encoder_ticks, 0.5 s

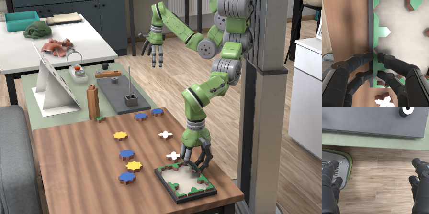R joints 39 -34 52 108 121 151 154, 334 -381 129, 19 -8 -98, 27 -95 14, 126, tips 18 -74 147, 18 74 147, -18 74 147, -18 -74 147. L joints 56 -20 69 50 136 124 -88, 302 531 37, -1 0 -100, 98 21 -1, 3, tips 18 9 146, 18 -9 146, -18 -9 146, -18 9 146. Torso joints 728. Base. Camera 589 1823 852, -12 -90 -41, -99 15 -3
2487,1660,2642,3272,3423,3766,3800,126,18,-74,147,18,74,147,-18,74,147,-18,-74,147,2687,1822,2834,2622,3599,3460,1051,3,18,9,146,18,-9,146,-18,-9,146,-18,9,146,728,0,0,2048

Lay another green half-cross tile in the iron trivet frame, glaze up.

2487,1660,2642,3272,3423,3766,3800,126,18,-74,147,18,74,147,-18,74,147,-18,-74,147,2687,1823,2826,2624,3605,3451,1057,9,18,13,145,18,-13,145,-18,-12,145,-18,13,145,728,0,0,2048
